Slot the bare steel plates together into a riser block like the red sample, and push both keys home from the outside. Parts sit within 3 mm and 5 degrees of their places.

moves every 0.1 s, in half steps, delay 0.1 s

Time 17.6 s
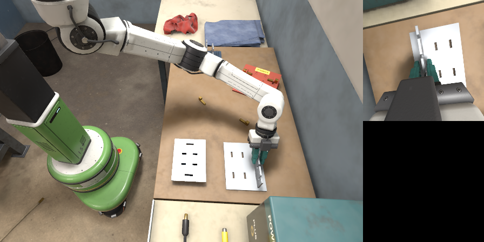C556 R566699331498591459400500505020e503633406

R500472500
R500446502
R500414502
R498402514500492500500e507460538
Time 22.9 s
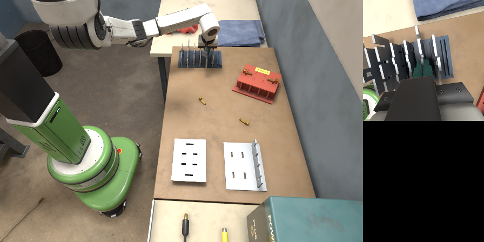C556 R527696493503592540600499494006e444639452

R505388480500510500500e493458528
R512396448502530500500e487468522
R519424415502550500500e484484511
R525460391500562502500e484500504
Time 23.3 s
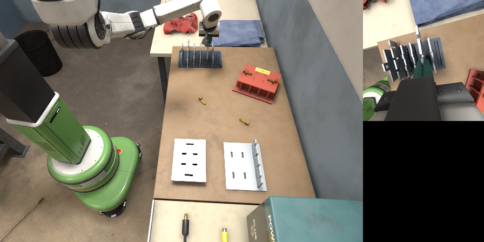C556 R528677488507592539599499485006e442632457

R528486383500566502500e488508498
R528504379500568500500e490512494
R526508379500568500500e494512494
R526508379500568500500e502508494
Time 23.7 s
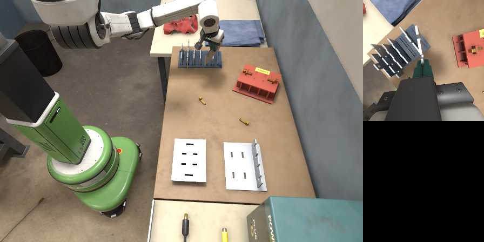C556 R534673464523592533581500442006e439633457

R526508379500568500500e510506494
R524508377500566500500e518502497
R524508377500566500500e524502497
R524506379500568500500e532498495
